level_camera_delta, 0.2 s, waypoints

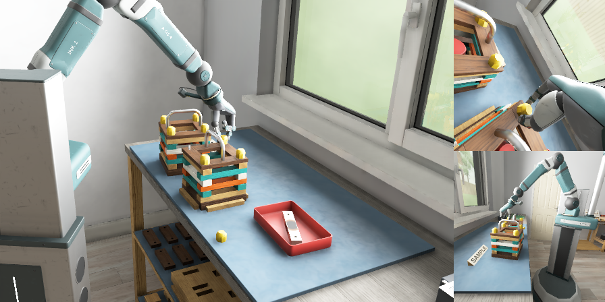R 6 538 1409, 4 98 -18, 70 11 71, 11, tips 13 28 124, 15 64 124, 7 44 69. Base. Camera 714, 1 38 92, 100 -3 0

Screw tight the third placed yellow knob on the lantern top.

R501499499524552517489t504523493i504480493m500500498 B500500500
